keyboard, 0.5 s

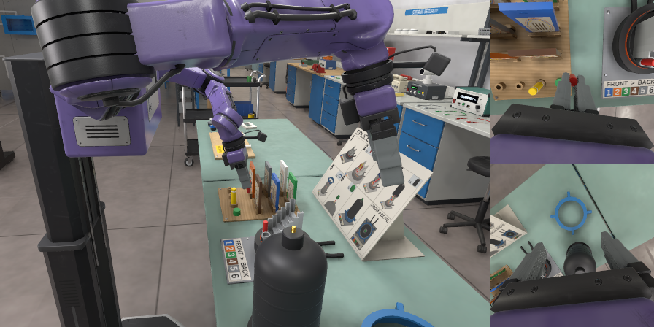R 223 188 476, 33 94 -8, -22 0 -97, 94. L 15 452 950, 30 95 -2, -6 0 -100, 12. Base. Camera 583, 1 38 93, 100 -2 0

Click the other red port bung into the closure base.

L> d25 r8 s113 e1 x12
